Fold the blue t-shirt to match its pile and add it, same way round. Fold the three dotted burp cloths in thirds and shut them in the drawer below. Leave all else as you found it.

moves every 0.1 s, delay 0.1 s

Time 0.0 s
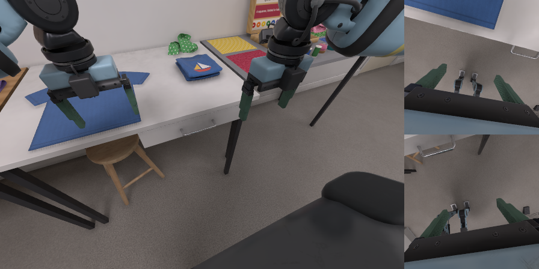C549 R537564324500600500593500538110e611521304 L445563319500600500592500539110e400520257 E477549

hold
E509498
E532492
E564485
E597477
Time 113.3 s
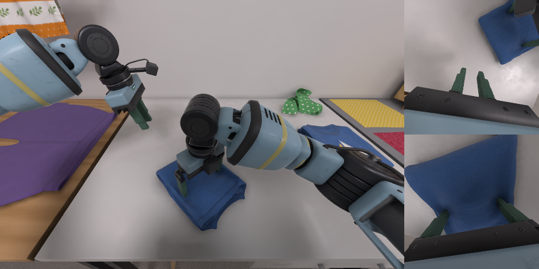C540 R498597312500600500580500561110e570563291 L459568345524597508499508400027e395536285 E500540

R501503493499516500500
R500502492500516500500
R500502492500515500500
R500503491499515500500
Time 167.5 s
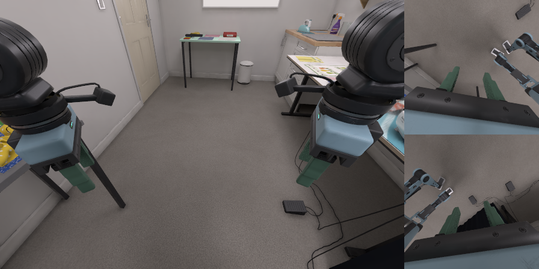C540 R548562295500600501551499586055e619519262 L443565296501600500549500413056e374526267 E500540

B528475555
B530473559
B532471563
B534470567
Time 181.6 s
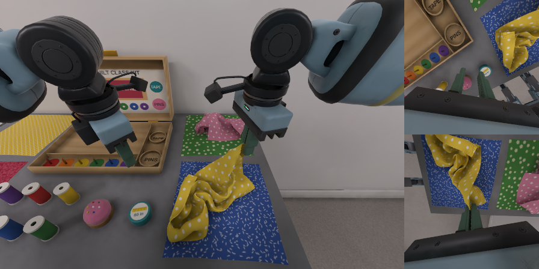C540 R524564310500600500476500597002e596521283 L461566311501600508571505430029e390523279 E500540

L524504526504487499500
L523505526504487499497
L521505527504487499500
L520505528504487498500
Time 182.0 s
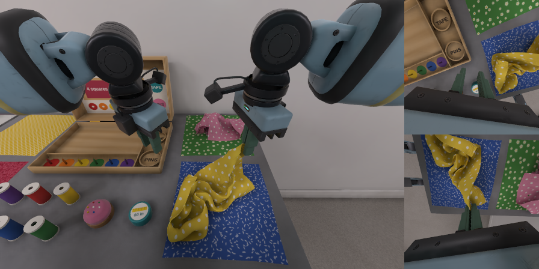C540 R524565310500600500476500597002e596521283 L471568322501599514584507446026e401523286 E500540

L520506529504487498500e524500510
L519507529504488498500e524500509
L518509530505488497500
L517512532505488497500
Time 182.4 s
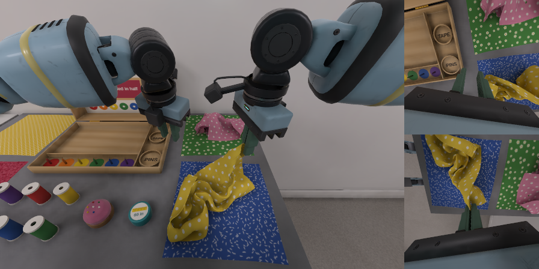C540 R524564310500600500476500597002e596521283 L480571335501598519593506464026e412523290 E500540

L517515533505488497500
L516516533505488497500
L515517533504488497500
L514517533504488497500e527509505
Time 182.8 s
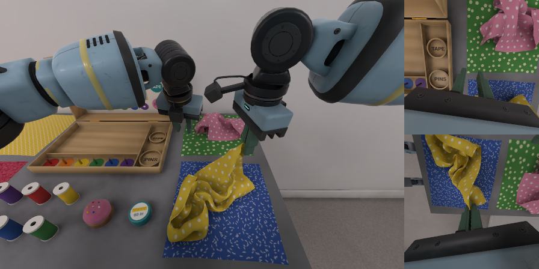C540 R524564310500600500476500597002e596521283 L487576347501597525598504480026e421527293 E500540

L511516529504490497500
L508512523504493498500
L505509515502495499500
L503505510502497499500
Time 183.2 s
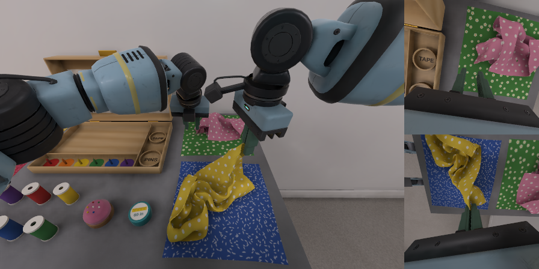C540 R524564310500600500476500597002e596521283 L493584360500595530600501497026e433532295 E500540

hold
L500501501
hold
hold
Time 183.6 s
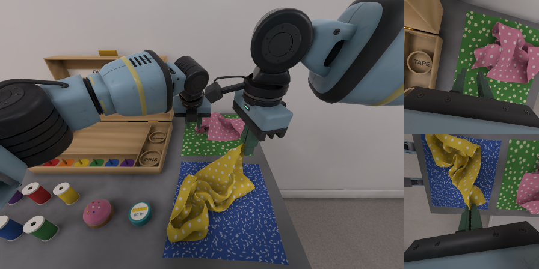C540 R524564310500600500476500597002e596521283 L493585362501595531600500498026e434533295 E500540

L500504500
L500508501
L500514502499499500500
L500517504
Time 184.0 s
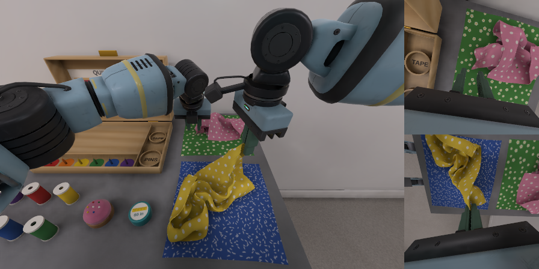C540 R524564310500600500476500597002e596521283 L493588363500595531600500499026e435535295 E500540

L501518507
L501517508
L500513507
L499508506
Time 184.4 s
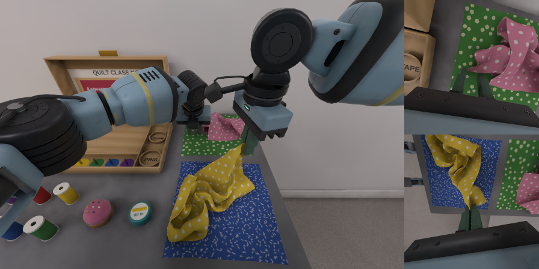C540 R524564310500600500476500597002e596521283 L493596366500595530600500499026e438540295 E500540

L500503503
hold
hold
hold
L500500500500500500491
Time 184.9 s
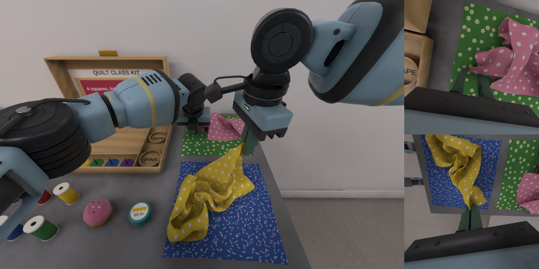C540 R524564310500600500476500597002e596521283 L493596367500595530600500499026e438540295 E500540

hold
L500500500500500500491
hold
L500500500500500500496
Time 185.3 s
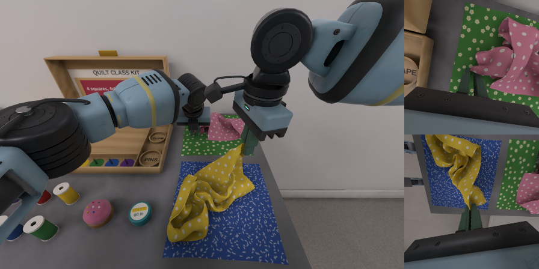C540 R524564310500600500476500597002e596521283 L493596367500595530600500499010e438540295 E500540

hold
L500500500500500500497
hold
hold
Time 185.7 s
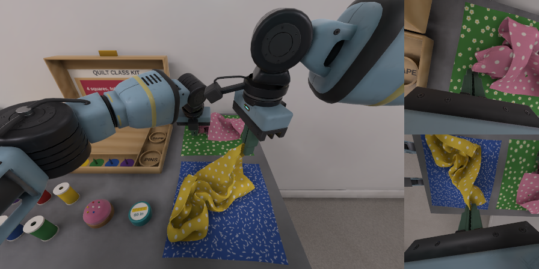C540 R524564310500600500476500597002e596521283 L493596367500595530600500499002e438540295 E500540

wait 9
L501496501
L503491501501501501500
L506482501501503501500
L509474501502504501500e508483499
